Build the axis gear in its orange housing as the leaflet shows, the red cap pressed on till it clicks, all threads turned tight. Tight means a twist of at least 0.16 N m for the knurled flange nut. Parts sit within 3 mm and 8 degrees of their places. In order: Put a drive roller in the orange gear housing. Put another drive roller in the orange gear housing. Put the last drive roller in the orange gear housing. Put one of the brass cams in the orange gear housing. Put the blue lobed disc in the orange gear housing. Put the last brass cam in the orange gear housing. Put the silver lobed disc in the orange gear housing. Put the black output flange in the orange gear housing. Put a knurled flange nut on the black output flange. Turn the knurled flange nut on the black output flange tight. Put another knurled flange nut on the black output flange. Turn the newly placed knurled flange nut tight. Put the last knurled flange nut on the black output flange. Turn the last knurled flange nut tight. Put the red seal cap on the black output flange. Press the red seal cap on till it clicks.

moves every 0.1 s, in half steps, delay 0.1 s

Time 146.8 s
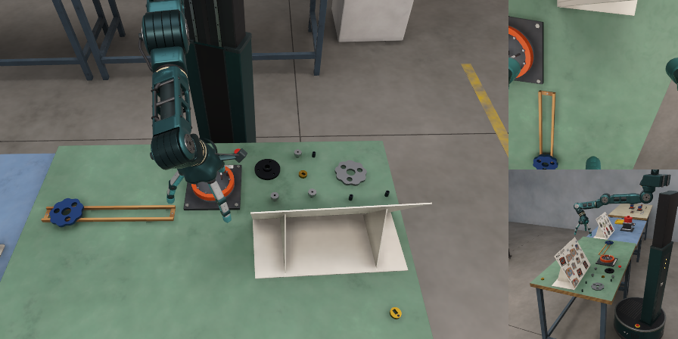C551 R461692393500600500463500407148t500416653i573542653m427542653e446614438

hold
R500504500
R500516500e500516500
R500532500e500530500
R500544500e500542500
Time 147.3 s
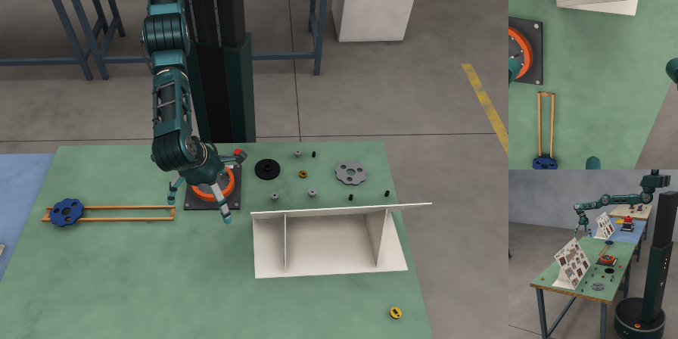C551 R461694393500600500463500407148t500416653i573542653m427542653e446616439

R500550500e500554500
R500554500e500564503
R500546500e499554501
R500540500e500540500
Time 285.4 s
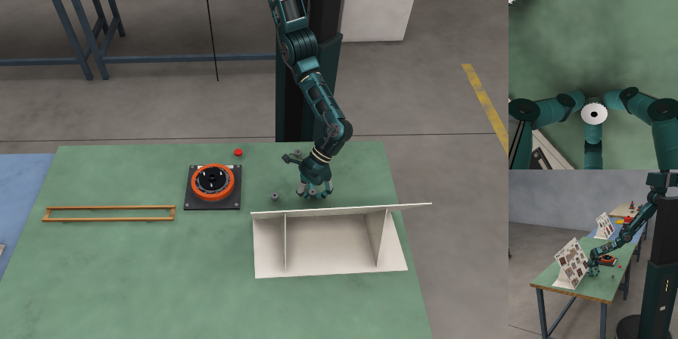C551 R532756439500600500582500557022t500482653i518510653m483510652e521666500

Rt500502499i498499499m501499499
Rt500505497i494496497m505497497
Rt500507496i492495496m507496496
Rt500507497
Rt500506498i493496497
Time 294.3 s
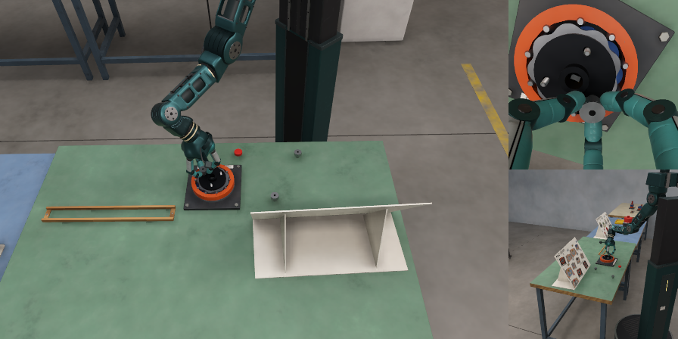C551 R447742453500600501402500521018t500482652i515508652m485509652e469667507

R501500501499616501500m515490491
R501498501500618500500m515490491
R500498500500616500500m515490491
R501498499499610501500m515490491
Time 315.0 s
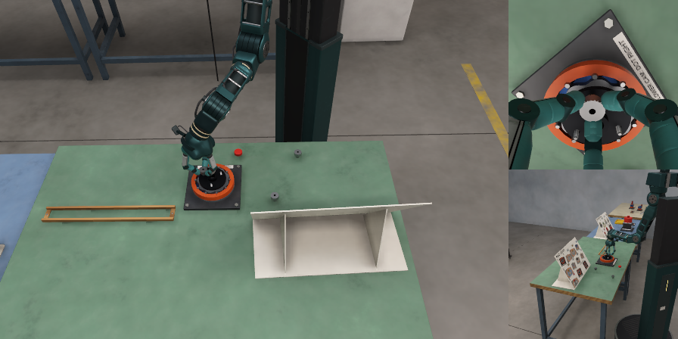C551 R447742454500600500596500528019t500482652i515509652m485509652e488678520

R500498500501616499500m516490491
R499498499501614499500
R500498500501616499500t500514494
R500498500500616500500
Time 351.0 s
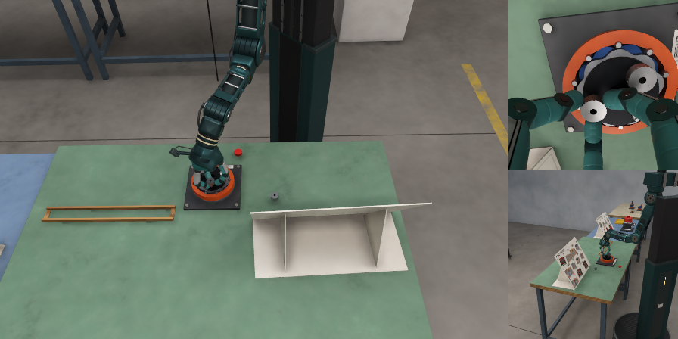C551 R454742442500600499561501579023t500480652i517510653m483510653e485679519

R500500500500540500500t500501499i499499499m501499499
R500500500501560499500t500506497i493496496m507496496
R501502501501582499500t500510495i488493493m512493493
R500500500500596500500t500511495i487493493
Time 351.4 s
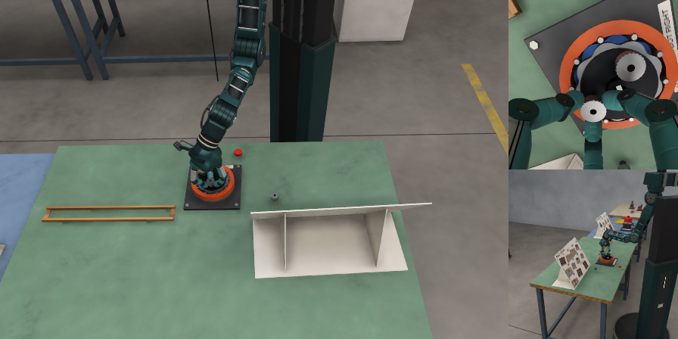C551 R454742442501600500585500553020t500481652i516509652m484509652e486678516

R500500500500604500500t500511495i487492493m513492493
R503500500500606500500t500512494i485491492m515492492
R503498500500606500500t500513494m515491491
R501498499501606499500
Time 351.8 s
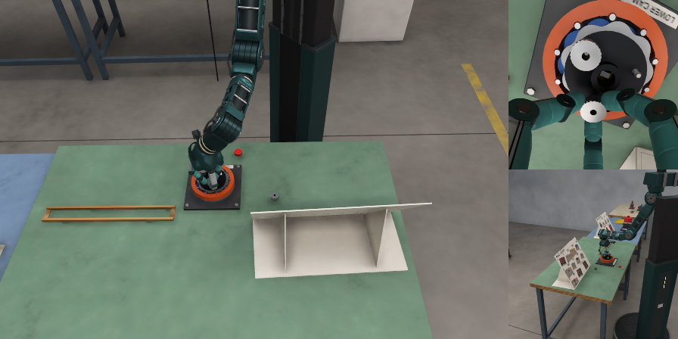C551 R454742442500600499598500478018t500482652i515509652m485509652e485674504

R501498499501604499500
R501498499501604499500
R501498499500604497500
R501498499500602497500
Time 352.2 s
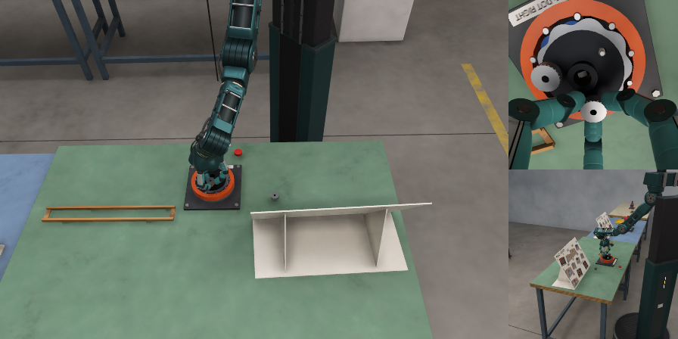C551 R454742442499600500553500415018t500482652i515509652m485508652e480664489

R501498499500586500500
R503498500500564500500
R501498499499536499500
hold
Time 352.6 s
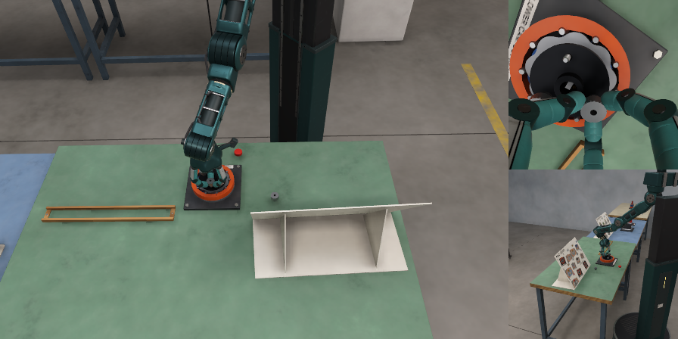C551 R454742442499600500499500400018t500482652i515509652m485508652e473654480

hold
R501498499500492500500t500509496i488493494m511493494
R501498499500480500500t500503499i496497498m504498498
R501498499500458500500t500499500i501500500m499500500
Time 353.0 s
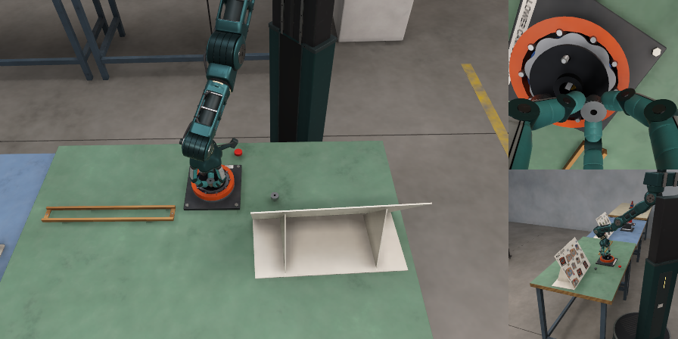C551 R454742442499600500500500400019t500482652i516509652m485509652e472653479

R501498499500434500500t500499500i501501500
R503500500500412500500t500498500i502501500m499501500
R503500500500396500500t500498500i502501500m498501500
R500500500499392501500t500497500i503502500m497502500
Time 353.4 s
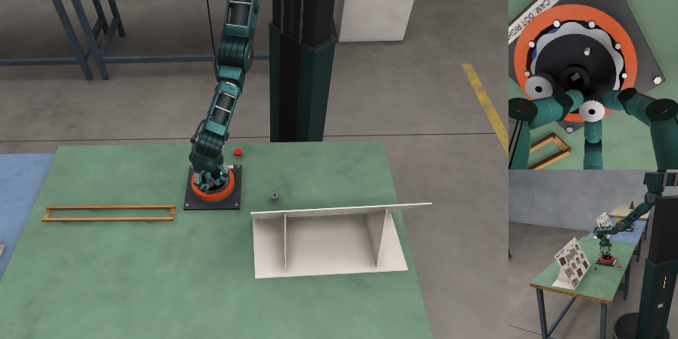C551 R454742442501600500551500414023t500479653i517510652m483510652e478660485

R499500501499392501500t500497499
R499500501500392503500
R499500501500392503500t500499500
R500502503499394501500m499501500
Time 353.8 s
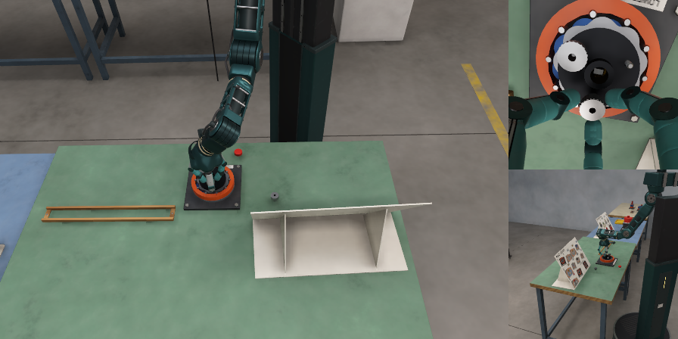C551 R454742441500600500598500478029t500476652i520511652m481511652e484671499

R500502503499394501500i501501500
R499500501499392501500
R500500500500396500500
R499500501499414499500
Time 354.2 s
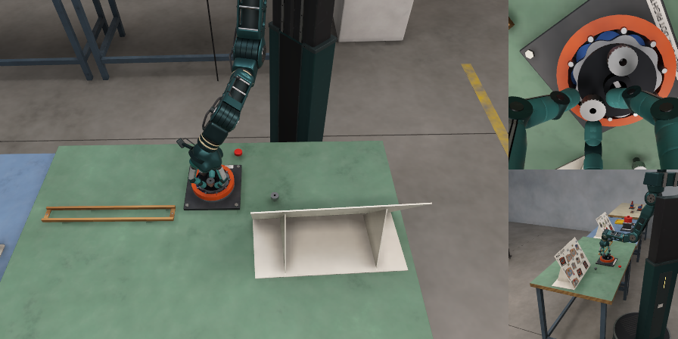C551 R454742442500600501584500555031t500476652i521512652m480512652e486677513

R497500500497436500500
R500500500499464501500
R500500500
hold
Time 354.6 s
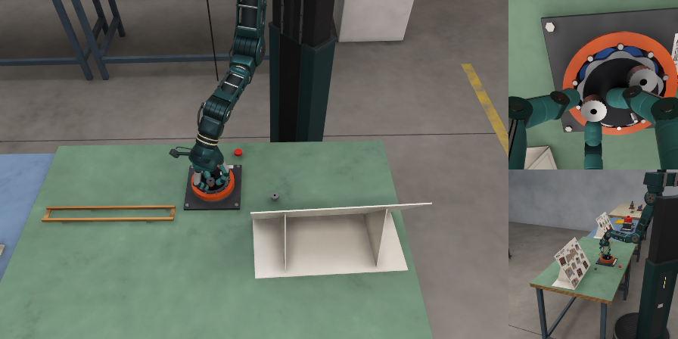C551 R454742442499600500556501583031t500476652i521512652m480512652e485679519

hold
Rt500505500i496498500m504498500
R500500500500504500500
R500500500500506500500t500505500i496498500m504498500
R500500500500508500500t500505500i496498500m504498500
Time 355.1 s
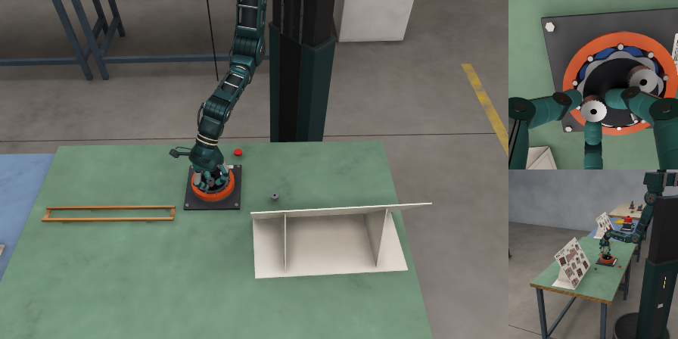C551 R454742442499600500557501582025t500479653i519511652m482511652e485679519

R500500500500516500500t500505500i496498500m504498500
R500500500500524500500t500500499i498499500m501500500
R501500501501542499500t500505497i494496497m506497497
R501502501501560499500t500509495i489493494m511494494
